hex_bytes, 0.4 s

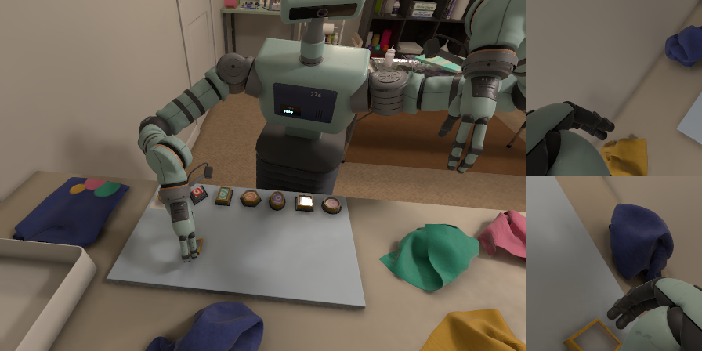R -151 523 355, 0 100 0, 25 0 -97, 47, tips 13 10 104, 17 69 105, 3 69 105. L 319 254 371, 0 100 0, 28 0 96, 81, tips 13 10 103, 18 -89 104, 3 -90 105. Base. Camera 560, 2 66 75, 100 -2 0

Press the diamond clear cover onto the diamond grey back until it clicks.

7FF7FA8567EC7FD8016C2800800800800800800800800800800800800800800800000800800800800800800800800800800800800
